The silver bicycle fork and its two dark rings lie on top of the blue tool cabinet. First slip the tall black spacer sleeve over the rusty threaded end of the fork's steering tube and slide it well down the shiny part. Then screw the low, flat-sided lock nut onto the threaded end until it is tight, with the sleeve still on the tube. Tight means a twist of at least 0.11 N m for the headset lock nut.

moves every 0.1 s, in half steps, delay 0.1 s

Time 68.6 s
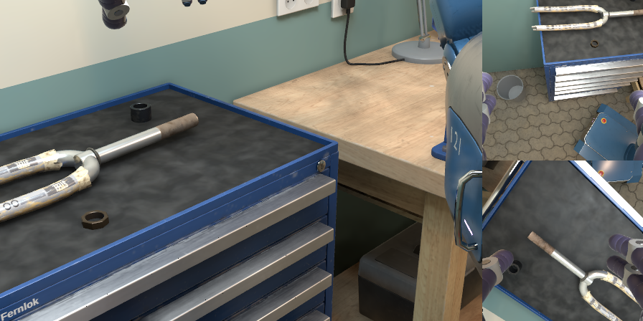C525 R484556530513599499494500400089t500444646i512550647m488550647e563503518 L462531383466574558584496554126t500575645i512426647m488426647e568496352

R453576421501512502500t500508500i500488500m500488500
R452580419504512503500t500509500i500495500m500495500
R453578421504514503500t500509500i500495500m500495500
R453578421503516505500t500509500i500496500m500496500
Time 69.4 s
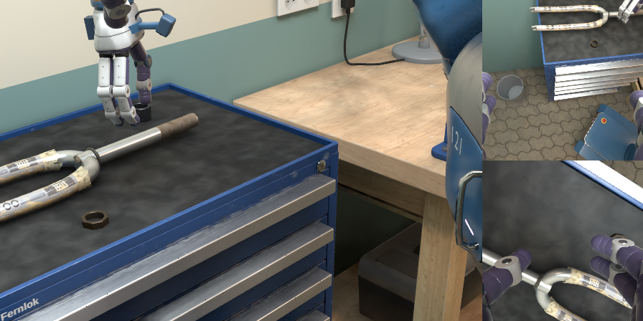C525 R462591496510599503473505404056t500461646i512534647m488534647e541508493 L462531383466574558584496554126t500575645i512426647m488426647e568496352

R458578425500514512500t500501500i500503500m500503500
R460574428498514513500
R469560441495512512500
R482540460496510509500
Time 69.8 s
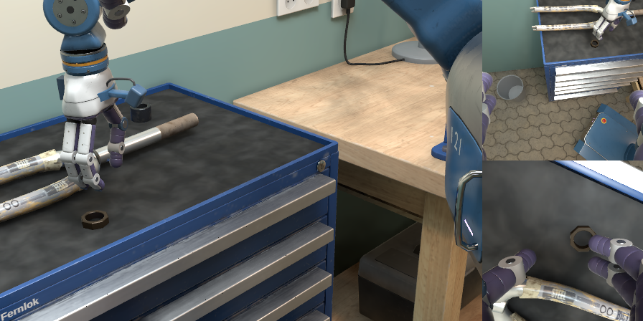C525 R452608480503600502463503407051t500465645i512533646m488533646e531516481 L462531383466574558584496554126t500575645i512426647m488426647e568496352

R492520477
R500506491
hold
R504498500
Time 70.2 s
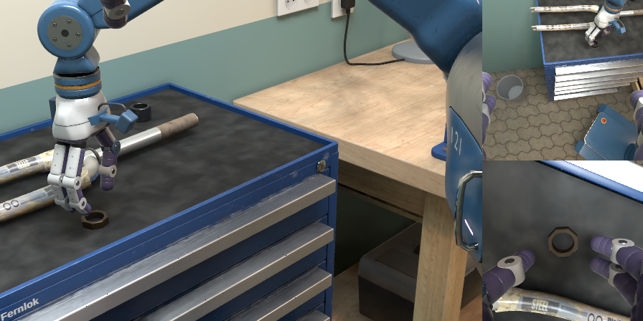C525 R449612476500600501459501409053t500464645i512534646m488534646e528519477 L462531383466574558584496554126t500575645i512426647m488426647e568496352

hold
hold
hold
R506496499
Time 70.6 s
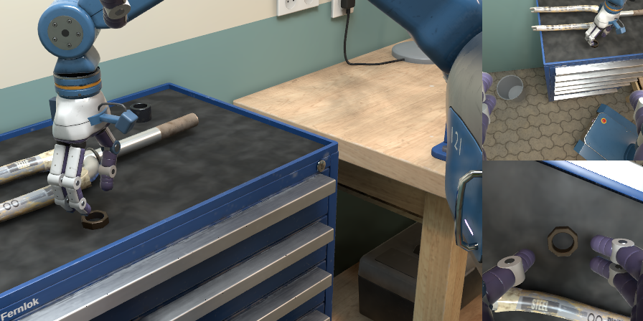C525 R449612476500600500459500409053t500464645i512534646m488534646e528519477 L462531383466574558584496554126t500575645i512426647m488426647e568496352

hold
R506496499
hold
hold
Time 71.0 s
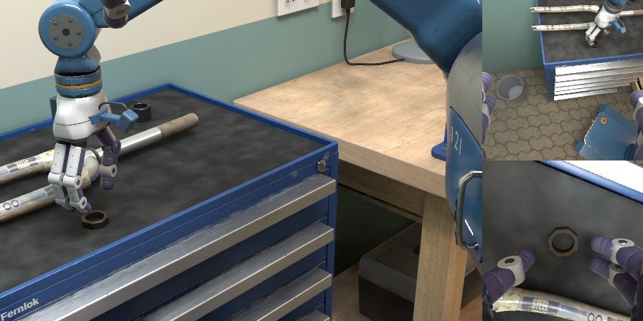C525 R450612476500600500459500409053t500464645i512534646m488534646e529519477 L462531383466574558584496554126t500575645i512426647m488426647e568496352

R505510502
R504522503498500501500
R504528503
R503528501
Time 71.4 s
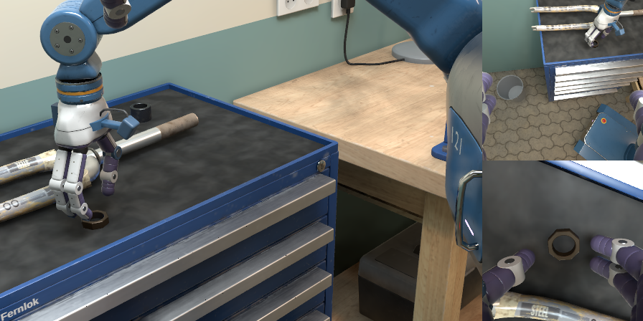C525 R449615477500600500459500409053t500464645i512534646m488534646e528520478 L462531383466574558584496554126t500575645i512426647m488426647e568496352

R504522500
R504510500
R506504499
R506500499
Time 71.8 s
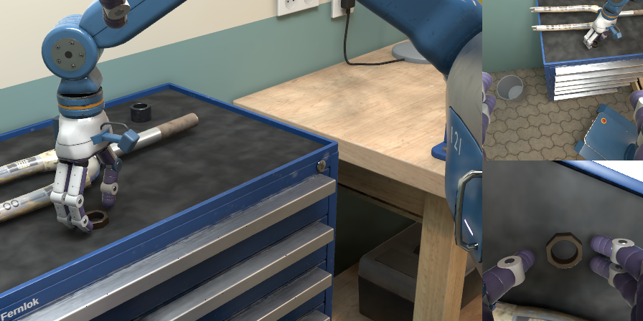C525 R449619477500600500459500409053t500464645i512534646m488534646e526522478 L462531383466574558584496554126t500575645i512426647m488426647e568496352

hold
hold
hold
R504500500
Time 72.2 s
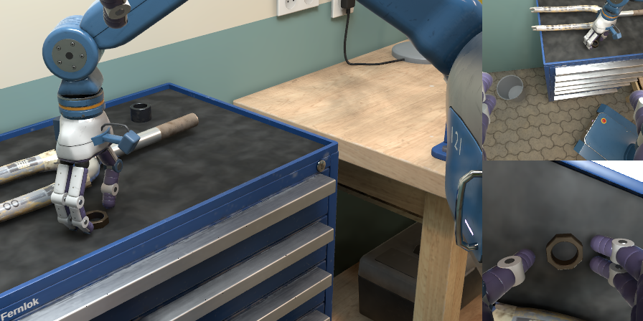C525 R449619477500600500459500409053t500464645i512534646m488534646e526522478 L462531383466574558584496554126t500575645i512426647m488426647e568496352

R504502500
R504504500
R504504500
R503504498
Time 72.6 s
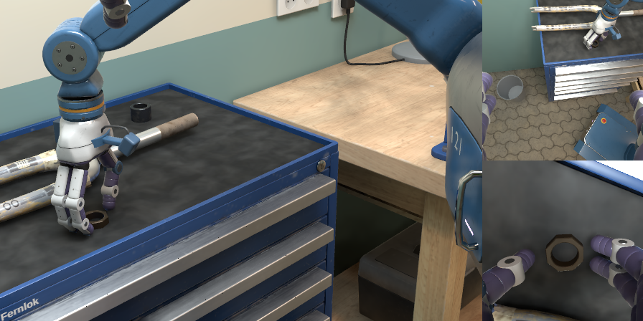C525 R449620477500600500459500409053t500464645i512534646m488534646e526522478 L462531383466574558584496554126t500575645i512426647m488426647e568496352

R505504497
R504498500 L504500500
Ri500501501m500501501 L503502501
hold
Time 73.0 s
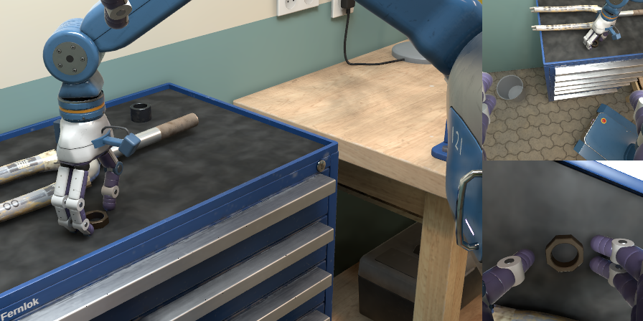C525 R449620477500600500459500409053t500464645i512534646m488534646e526522478 L462531383466574558584496554126t500575645i512426647m488426647e568496352

hold
Ri500501500m500501500
Rm500501500
Rt500505500i500495500m500495500
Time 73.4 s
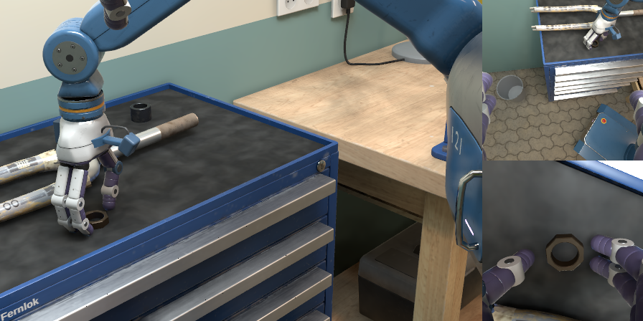C525 R449620477500600500459500409054t500464645i512535647m488535647e526522478 L462531383466574558584496554126t500575645i512426647m488426647e568496352

hold
Rt500505500i500495500m500495500
Rt500505500i500495500m500495500
Rt500505500i500495500m500495500
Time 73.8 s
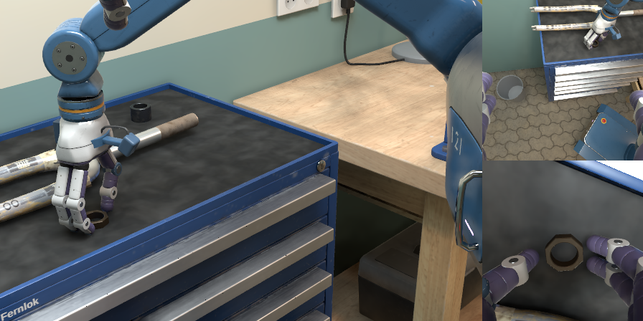C525 R449620477500600500459500409045t500469645i512530647m488531647e526522478 L462531383466574558584496554126t500575645i512426647m488426647e568496352

Rt500505500i500495500m500495500
Rt500505500i500495500m500495500
Rt500505500i500495500m500495500
Rt500505500i500495500m500495500
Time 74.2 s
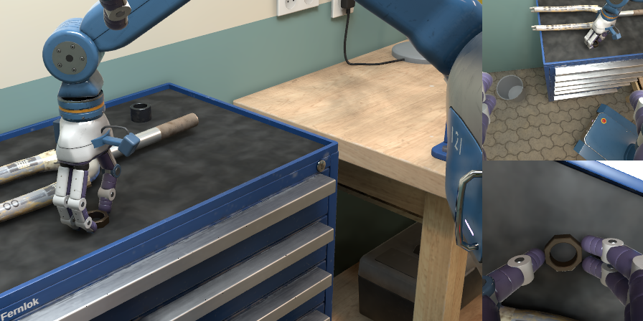C525 R449620477500600500459500409034t500475646i512526647m488526647e526522478 L462531383466574558584496554126t500575645i512426647m488426647e568496352

Rt500499500i500499500m500495500
Rt500502499i500498499m500499499
Rt500508497i500493498m500495498
Rt500515495i500489497m500491497
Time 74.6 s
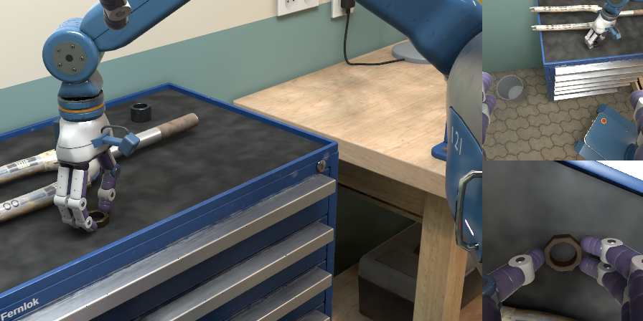C525 R449620477500600500459500409032t500475646i512525647m488523647e526522478 L462531383466574558584496554126t500575645i512426647m488426647e568496352

Rt500518494i500486496m500488496
hold
Rt500515495
hold
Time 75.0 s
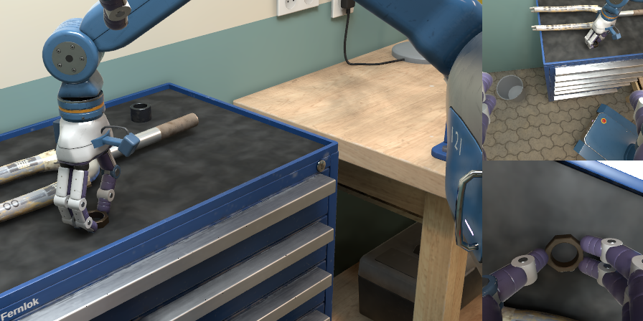C525 R449620477500600500459500409029t500478645i512525647m488523646e526522478 L462531383466574558584496554126t500575645i512426647m488426647e568496352

hold
R507484501
R515470506504500500500
R532462521512504500500
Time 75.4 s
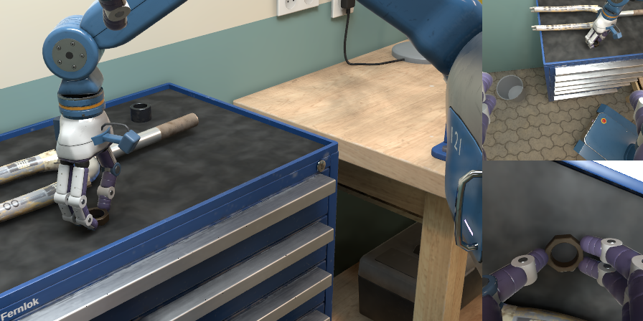C525 R450619477500600500459500409029t500478645i512525647m488523646e526522478 L462531383466574558584496554126t500575645i512426647m488426647e568496352

R555464536521510500500
R576474554530514499500 L508496498500500500500
R591484568534516499500
R595492575527518499500
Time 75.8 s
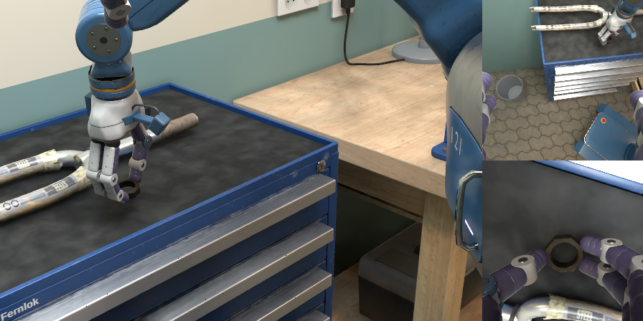C525 R462613487501599517452515414029t500478645i512525647m488523646e535513476 L462531383466574558584496554126t500575645i512426647m488426647e568496352

R592498574513520499500 L503500501
R582502569495524503500
R572504558480528505500
R557508541471526505500
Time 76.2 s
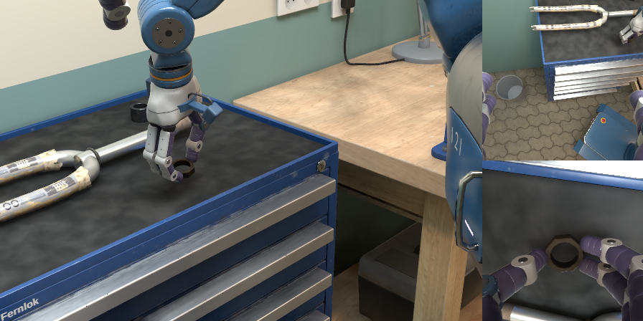C525 R480613502502598520439517423029t500478645i512524647m488523646e546504486 L462531383466574558584496554126t500575645i512426647m488426647e568496353

R544512526469522506500
R531520515480514505500
R520524507490508503500
R513522502
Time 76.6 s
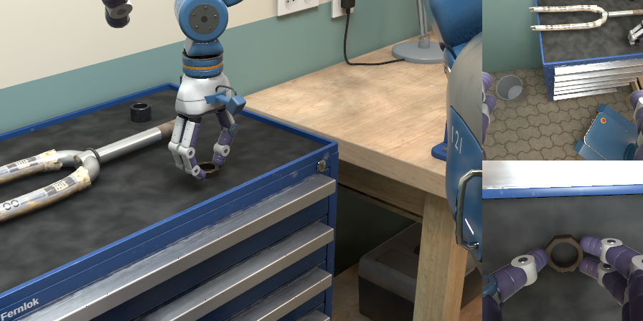C525 R488617506500600500429500430029t500478645i512524647m488523646e554504512 L462531383466574558584496554126t500575645i512426647m488426647e568496352

R508516502
R506512503t500511497i500490498m500493499
R506514503t500511496
Rm500498500
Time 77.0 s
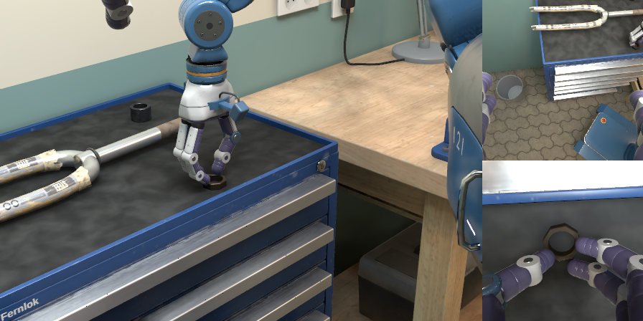C525 R489619506499600500428499431014t500484643i512520645m488511643e554505514 L462531383466574558584496554126t500575645i512426647m488426647e568496353

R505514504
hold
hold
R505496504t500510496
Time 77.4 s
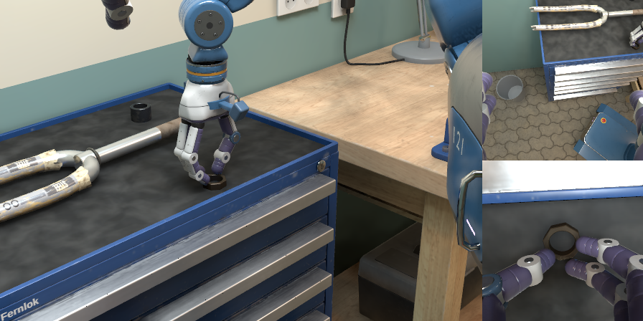C525 R489619506499600500428499431014t500484643i512521645m488510643e554505514 L462531383466574558584496554126t500575645i512426647m488426647e568496353

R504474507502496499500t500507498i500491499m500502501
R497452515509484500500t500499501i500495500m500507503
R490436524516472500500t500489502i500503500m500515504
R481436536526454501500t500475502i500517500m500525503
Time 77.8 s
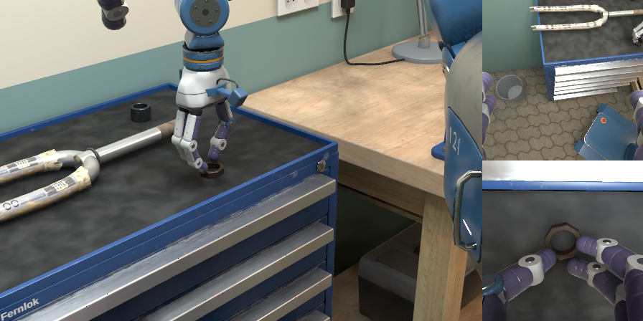C525 R487612508499600504434502425015t500484644i512520647m488513645e557504513 L461531383466574558584496554126t500575645i512426647m488426647e568496353

R475442549536440498500t500475501i500520500m500522501
R469448554541436491500t500485500i500514500
R464454555542436485500
R464460555541436479500
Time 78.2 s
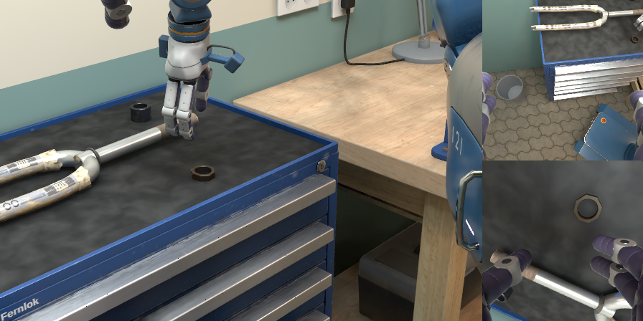C525 R481600519496596529473526407059t500461645i512537647m488536647e558500506 L462531383466574558584496554126t500575645i512426647m488426647e568496353

R467466555540438473500
R466476558539440467500
R463486560539440462500
R463502560536444457500
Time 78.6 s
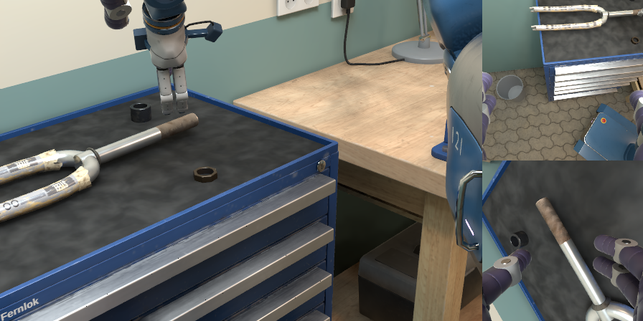C525 R472593532497585553525552418060t500461645i512538647m488538646e551502500 L462531383466574558584496554126t500575645i512426647m488426647e568496353

R464514559533448452500
R465526561532452447500
R467536560530454444500
R469546559530456439500
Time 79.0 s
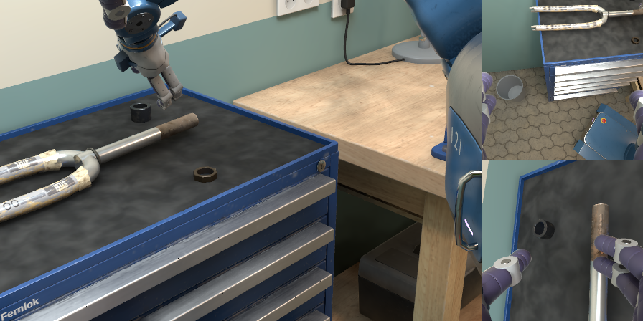C525 R463597545502570571572549450060t500461645i512538647m488538646e538511500 L462531383466574558584496554126t500575645i512426647m488426647e568496352

R470554561531460437500
R471558558530464439500
R477556552526470444500
R485544538520478459500
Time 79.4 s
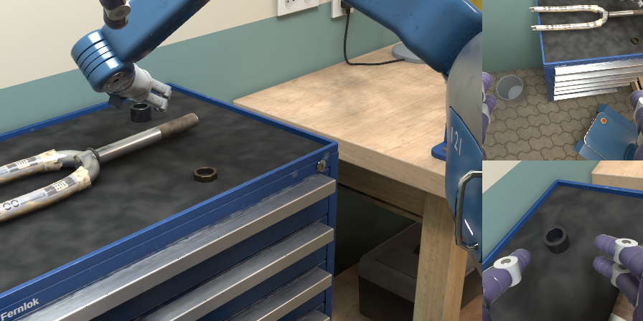C525 R455607558508551586597515482060t500461645i512538647m488538646e524528501 L462531383466574558584496554126t500575645i512426647m488426647e568496352

R496528525513486474500
R502512512508494489500
R506502503503498496500
hold
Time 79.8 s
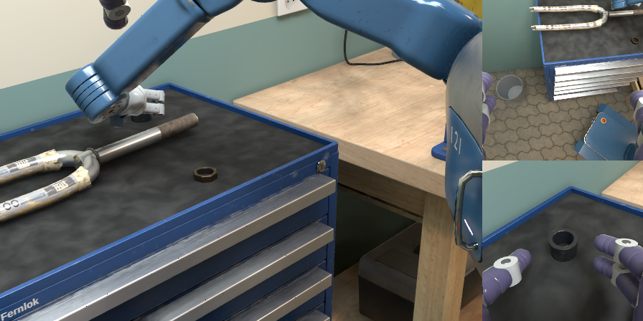C525 R453613563508542590600499491060t500461645i512538647m488538646e518539502 L462531383466574558584496554126t500575645i512426647m488426647e568496352

hold
R506498503501500502500
hold
R508500507
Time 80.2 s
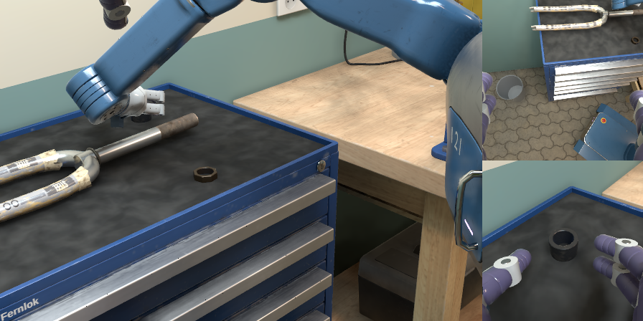C525 R453613563508542590600499492060t500461645i512538647m488538646e518539502 L462531383466574558584496554126t500575645i512426647m488426647e568496352

R511504515501500502500
R511510524
R511512528499500503500
R508512527
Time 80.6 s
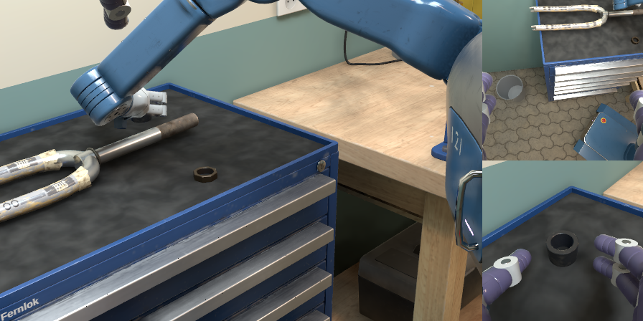C525 R453615566507542590600500492060t500461645i512538647m488538646e518540504 L462531383466574558584496554126t500575645i512426647m488426647e568496352

R509510525501500502500
R510510522
R509508520
R508506518
